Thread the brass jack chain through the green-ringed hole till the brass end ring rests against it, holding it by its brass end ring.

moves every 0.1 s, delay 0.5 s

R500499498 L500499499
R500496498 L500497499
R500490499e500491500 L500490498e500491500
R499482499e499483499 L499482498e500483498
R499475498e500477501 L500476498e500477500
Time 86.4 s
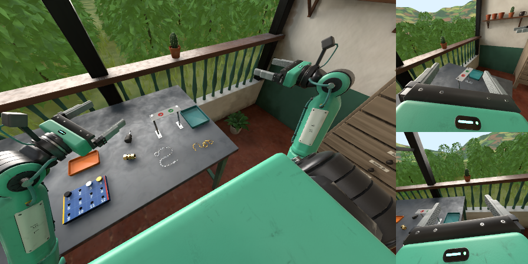C550 R560557380437512577577497564110e595636303 L427567325541508591588524459110e386639225

R500472498e502475504 L500473498e498476504
R500474499e502476503 L500474499e499477504
R500478499e500479500 L499478499e500479501
R500479498e499480499 L499479499e500480499
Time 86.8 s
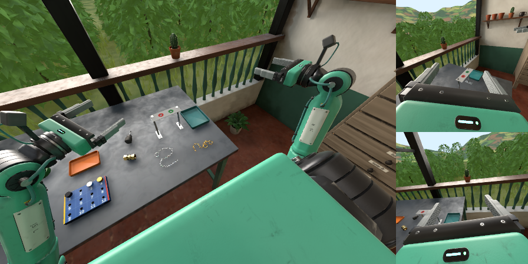C550 R560557380437512576577497564110e596637303 L427566325541508591588524459110e386640226

R500481498e498481498 L500481498e501480497
R499487498e496486496 L500488498e502485494
hold
hold
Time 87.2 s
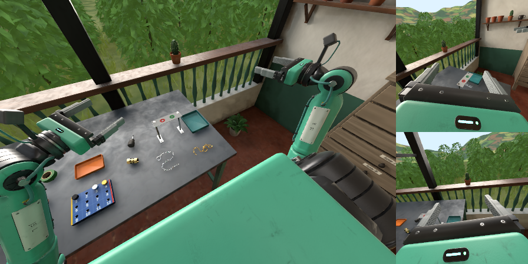C550 R560556380437512576577497564110e596636304 L427565325541508591588524459110e386639227

hold
hold
L500498498
R500498498 L503501499500500500473
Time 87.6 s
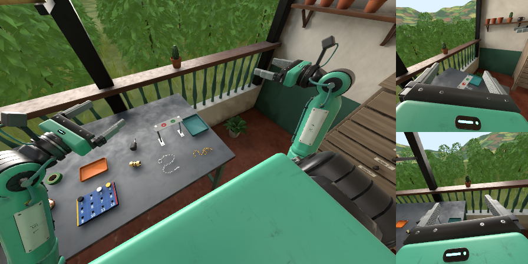C550 R560558380437512576577497564110e595636303 L428567325541508591588524459110e386639225

L510509501498501501500
L520520504495501501460
L530530507493502502472
L536537508492502502500
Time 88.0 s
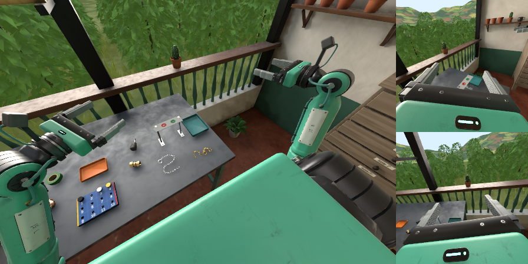C550 R560557380437512576577497564110e595636303 L428567325541508591588524459109e386639225

L537539508491502502500
L537539508491503503500
L537539509491503503500
L538540509491503502500
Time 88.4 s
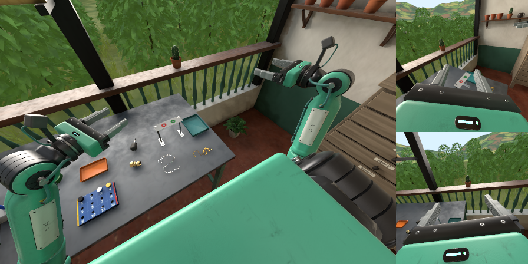C550 R560557380437512577577497564110e595636303 L436575327542515590587523456055e391641226

L537540508491502502500
L536540508491502503500
L536540508491503503500
L536540509491503502500
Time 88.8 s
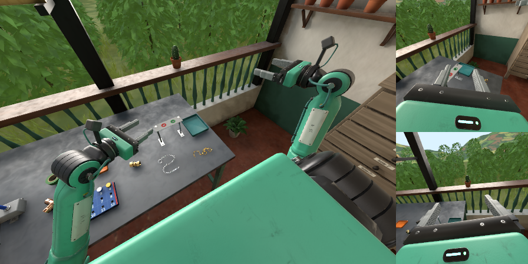C550 R560557380437512577577497564110e595636303 L454595333545529584584519449055e401646228

L536540509491502502500
L535539509491502503500
L535539509491503503500e525502510
L534540510491503502500
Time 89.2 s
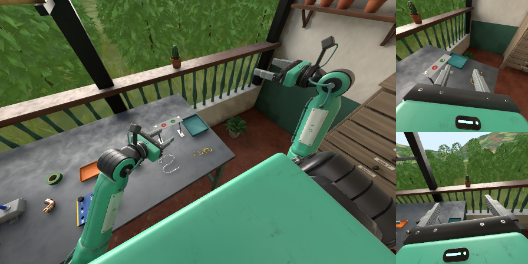C550 R560557380437512577577497564110e595636303 L468610337546541579582516444055e411649230

L534541510491502502500
L533542510491502503500
L531541511491503503500
L528539511492502502500
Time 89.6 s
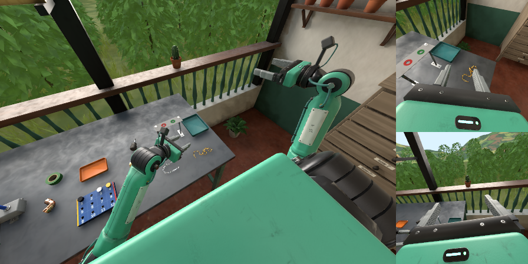C550 R560557380437512577577497564110e595636303 L483628342547553571579511440055e421650234

L523535510493502502500
L517528508494502501500
L511520507496501501500e501494515
L506514504497500501500e494493514
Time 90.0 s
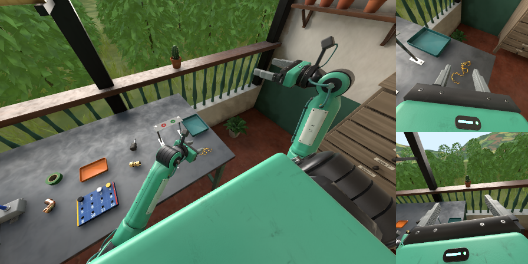C550 R560557380437512577577497564110e595636303 L498647347547564561576505436055e430650239

L502506501e495496508
hold
hold
hold
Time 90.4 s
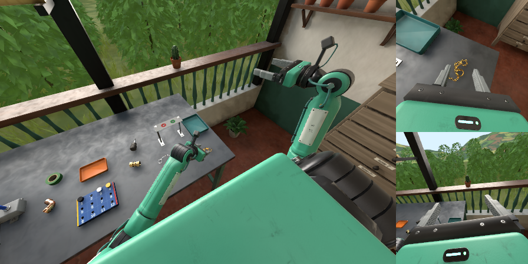C550 R560557380437512577577497564110e595636303 L506660352547570554575501434055e434648245

hold
hold
L499498499
L499498498
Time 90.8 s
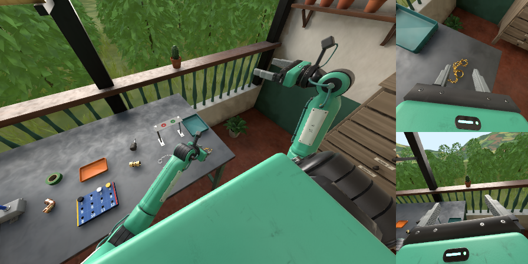C550 R560557380437512576577497564110e595636303 L507662352547571553575500434055e433647247

L499498498
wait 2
L500499499500500500490
L500499497
L501499495500500500489
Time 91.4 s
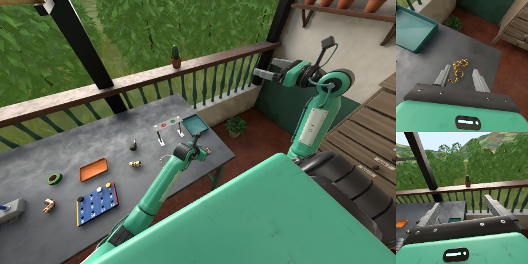C550 R560557380437512576577497564110e595636303 L507661352547571553575500434055e433647247

L501499494
L501499494
L502499494
L502499494
L502500494
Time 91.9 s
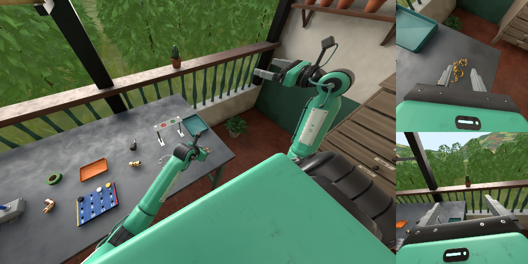C550 R560557380437512576577497564110e595636303 L507661351547571553575500434034e433647246

L501500494
L501500494
L501500494
L501501494
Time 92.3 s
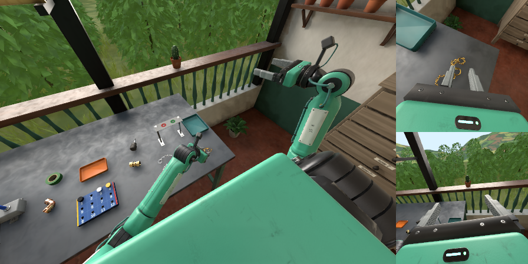C550 R560557380437512576577497564110e595636303 L508661349547571553575500434034e433648245

L501501494
L501502495
L501503496
L501504496
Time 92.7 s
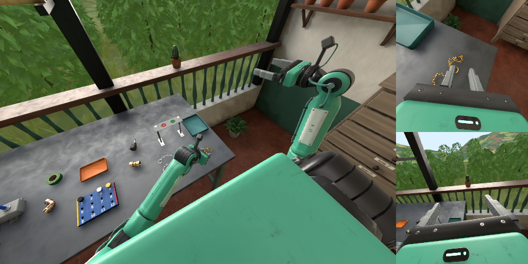C550 R560557380437512576577497564110e595636303 L509662347547571553575500434034e433648243

L501504497
L500504498
L499504499
L499505499
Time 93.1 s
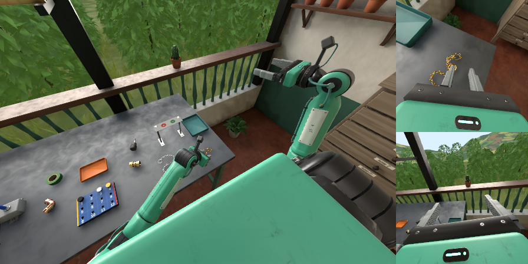C550 R560557380437512576577497564110e595636303 L509663346547571553575500434034e433649242

L500505499
L500505499
L500505499
L499505498
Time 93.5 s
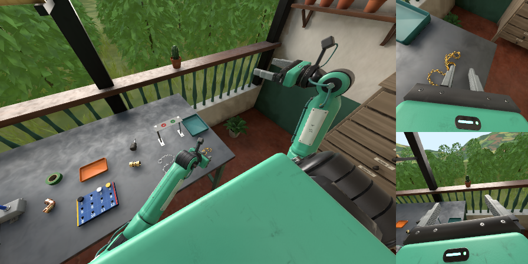C550 R560557380437512576577497564110e595636303 L509666345547571553575500434034e433649241

L499504498
L499504499
L500505499
L500506499
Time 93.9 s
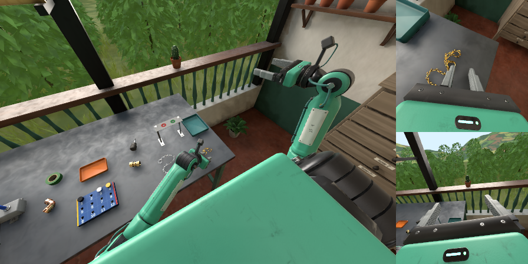C550 R560557380437512576577497564110e595636303 L509668345547571553575500434034e433650240

L500499499
hold
hold
hold
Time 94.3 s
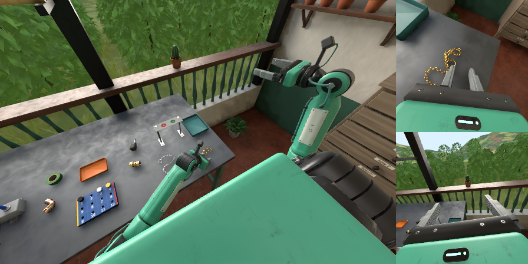C550 R560557380437512576577497564110e595636303 L509670345547570553575500434034e433650240

hold
hold
L498498501
L496498504
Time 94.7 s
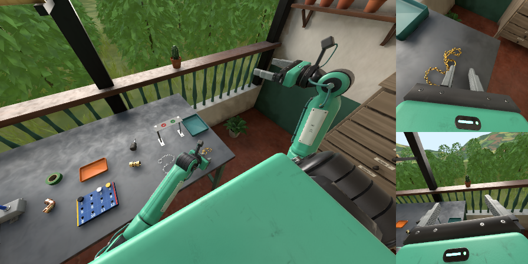C550 R560557380437512576577497564110e595636303 L509670345547571553575500434034e433650240

L494498507
L492498508
L490499508
L489499508
L490499509
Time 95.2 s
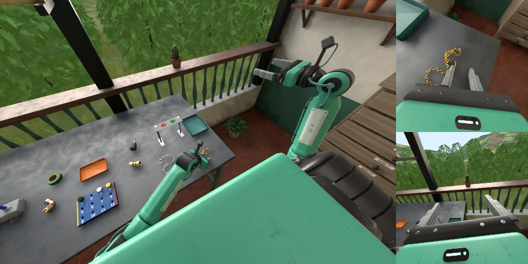C550 R560557380437512576577497564110e595636303 L509669346547571553575500434034e432650241

L490499509
L491499508
L491498507
L494496505
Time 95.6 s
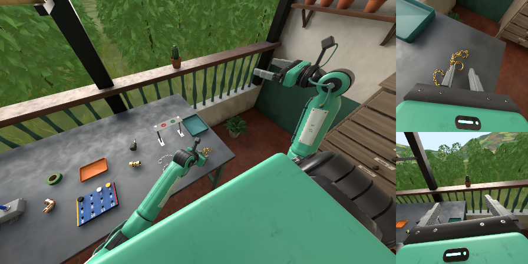C550 R560557380437512576577497564110e595636303 L504669350547571553575500434034e430648243

L497493502
L503491500
L508490498
L512492498
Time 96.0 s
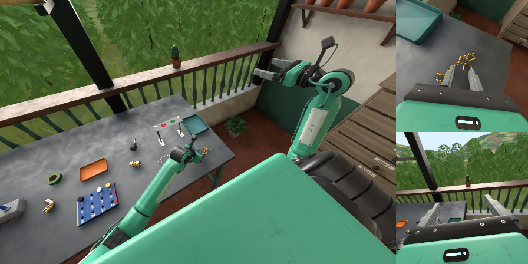C550 R560557380437512576577497564110e595636303 L500669354547571553575500434034e428647246

L513496498
L511499497
L508500497
L504500498
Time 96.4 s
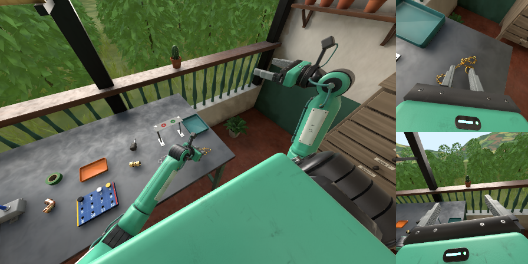C550 R560557380437512576577497564110e595636303 L502666355547571553575500434034e429646247

hold
hold
hold
L500501499
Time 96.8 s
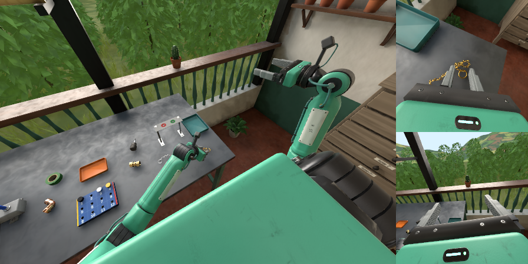C550 R560557380437512576577497564110e595636303 L507665354547571553575500434034e432646248

L501502499
L501503499
L501503499
L500503499
L500504499
L500505498
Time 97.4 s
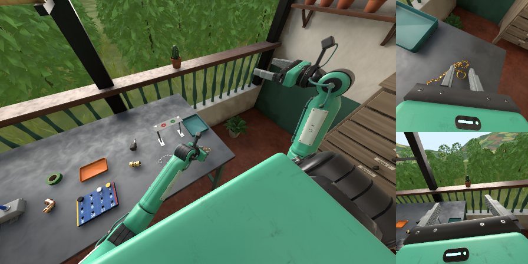C550 R560557380437512576577497564110e595636303 L507666354547571553575500434034e432646248

L500505498
L500499499
L499498499
hold
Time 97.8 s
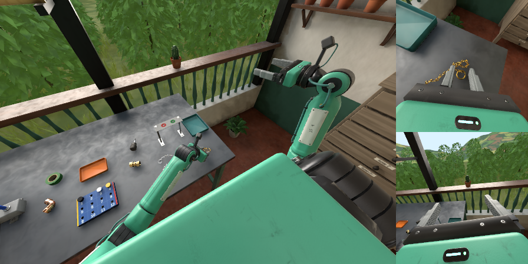C550 R560557380437512576577497564110e595636303 L508668354547571553575500434034e432646248

hold
hold
hold
L500499499500500500497
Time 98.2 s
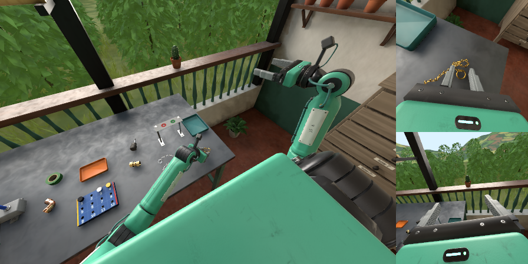C550 R560557380437512576577497564110e595636303 L508668354547571553575500434034e432647248

hold
L500499499500500500497
hold
L500499498500500500497
hold
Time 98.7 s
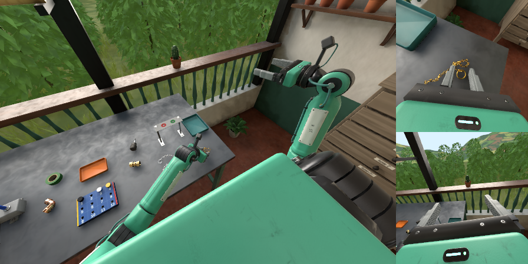C550 R560557380437512576577497564110e595636303 L508668354547571553575500434031e432646248

L499499499501500500497
hold
L500499499500500500497
hold
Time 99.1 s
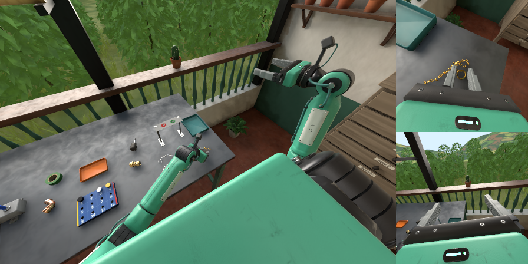C550 R560557380437512576577497564110e595636303 L508669354547571553575500434025e432646248

L500499499500500500497
hold
L499499499500500500497
hold
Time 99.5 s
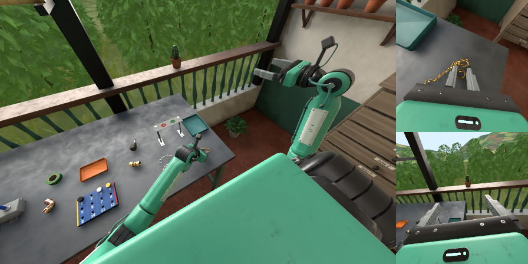C550 R560557380437512576577497564110e595636303 L508669354547571553575500434019e432647247

L500499499500500500497
hold
L500498498500500499497
hold
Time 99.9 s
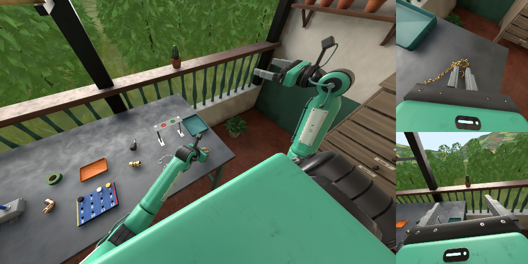C550 R560557380437512576577497564110e595636303 L508669354547571553575500434014e432646248

L499499499500500500497
hold
hold
hold
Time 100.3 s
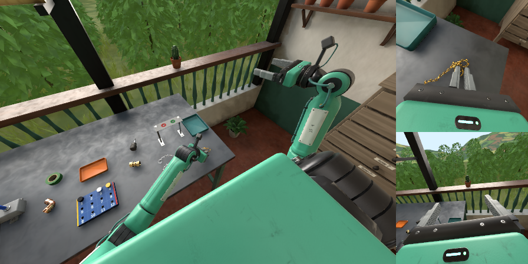C550 R560557380437512576577497564110e595636303 L508668354547571553575500434005e432646247

hold
L500496499
L500493499501500500540
L499492499501500500540
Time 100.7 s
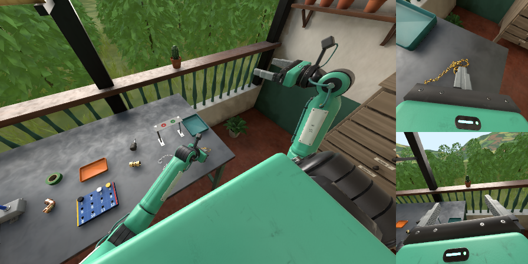C550 R560557380437512576577497564110e595636303 L508668354547571553575500434000e432646248

L499493498500500500538
L499493498
L499495498
L499497498
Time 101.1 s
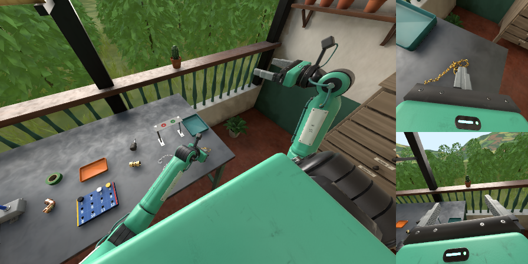C550 R560557380437512576577497564110e595636303 L508667354547571553575500434008e432646248

hold
hold
hold
L502500498
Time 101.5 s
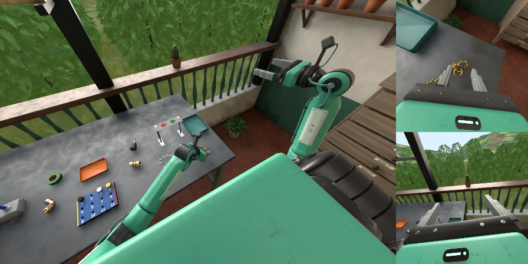C550 R560557380437512576577497564110e595636303 L507665354547571553575500434046e432646248

L505501496
L508501495
L510502495
L509503496
L506504497
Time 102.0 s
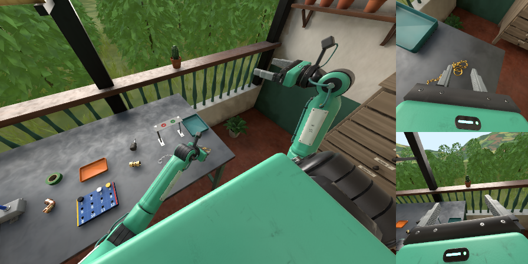C550 R560557380437512576577497564110e595636303 L508665353547571553575500434046e432646248

L502504497
L499504497
L498503497
L498502497
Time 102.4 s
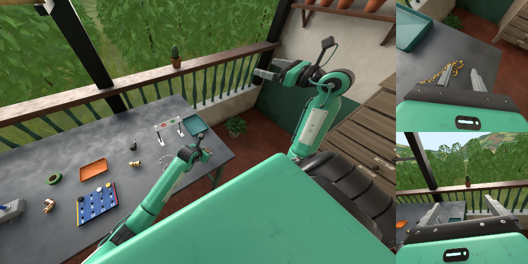C550 R560557380437512576577497564110e595636303 L512667352547571553575500434046e434647247

L497502496
L497502495
L495501494
L494499493
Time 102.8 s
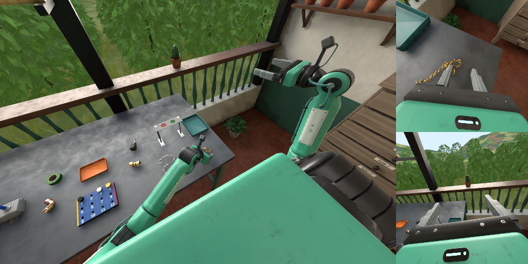C550 R560557380437512576577497564110e595636303 L512668351547571553575500434046e434647246

L493499492
L493499491
L493499491
L494499493
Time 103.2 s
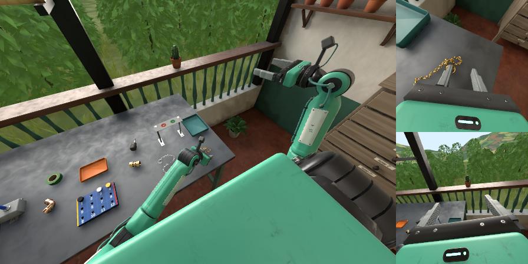C550 R560557380437512576577497564110e595636303 L510669350547571553575500434046e433648244

L496497496
L497494499
L497492503
L496491507500500500497
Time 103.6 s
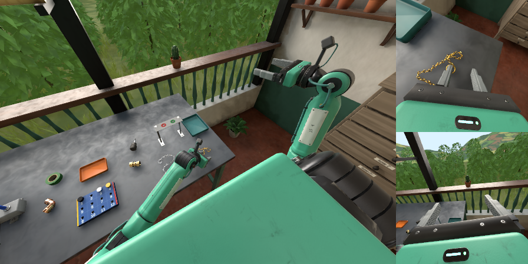C550 R560557380437512576577497564110e595636303 L507669346547571553575500434046e430649242

L494492510
L492494510500500500497
L493497508
L494499505
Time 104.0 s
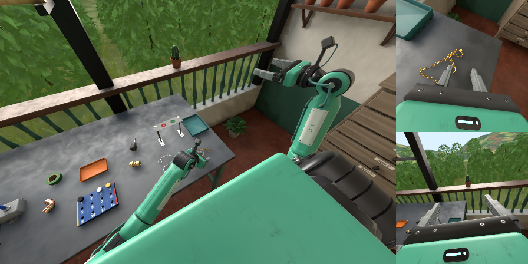C550 R560557380437512576577497564110e595636303 L506667346547571553575500434046e429649242

L497500502
hold
L500499499
hold
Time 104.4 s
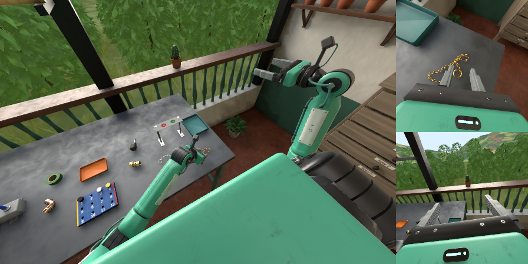C550 R560557380437512576577497564110e595636303 L503665351547571553575500434040e428647245

L500499499500500500497
L500500499
L500502499
L500503499
L500503499
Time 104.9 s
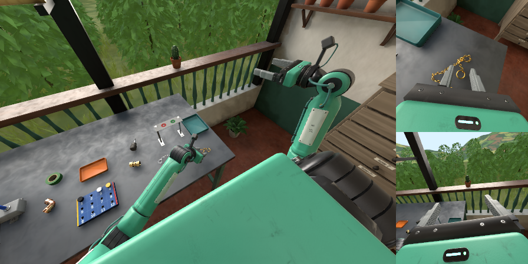C550 R560557380437512576577497564110e595636303 L503666352547571553575500434039e427647246

L500504499
L500505499
L500505499
L500504499
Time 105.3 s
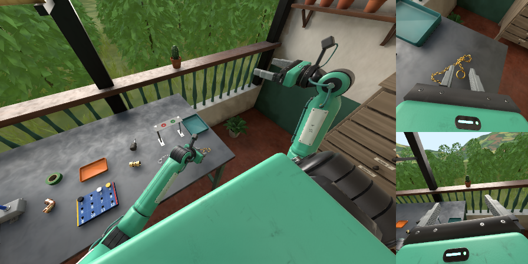C550 R560557380437512576577497564110e595636303 L503667352547571553575500434037e428647246

L500504499
L499505499
L499499499
hold
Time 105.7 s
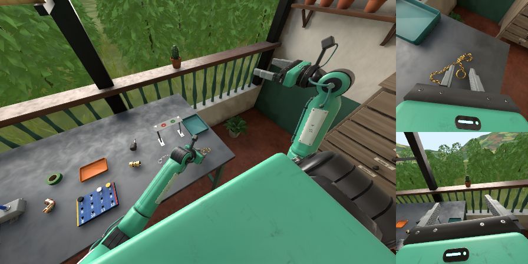C550 R560557380437512576577497564110e595636303 L503669352547571553575500434037e428647245

hold
hold
L500499499
hold
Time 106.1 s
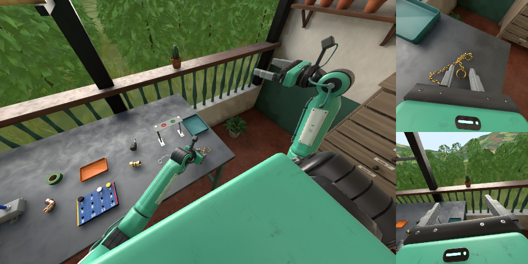C550 R560557380437512577577497564110e595636303 L503670352547571553575500434037e428647245

L500499499500500500497
hold
L500499499501500500497
hold
L500499499500500500497
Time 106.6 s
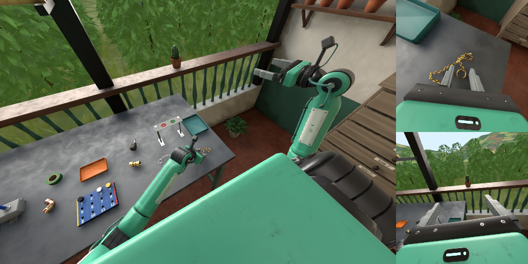C550 R560557380437512576577497564110e595636303 L503670352547571553575500434037e428647245

hold
L499499499500500500497
hold
L500499499500500500497
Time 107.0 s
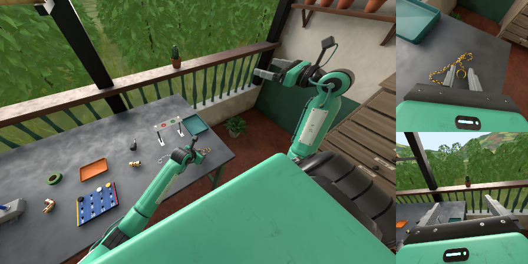C550 R560557380437512576577497564110e595636303 L503669352547571553575500434028e428647245

hold
L500499499500500500497
hold
hold
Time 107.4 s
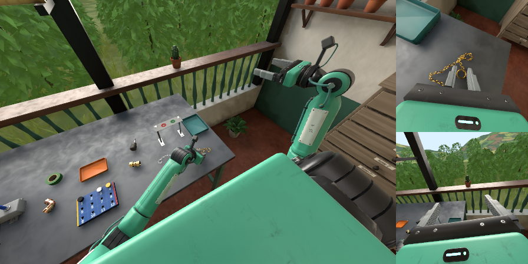C550 R560557380437512576577497564110e595636303 L503670352547571553575500434024e428647245

hold
L499483499
L499467499
L498456502501500500500
L497452505
L495449508502501500500
L493451510503501501500e499487522
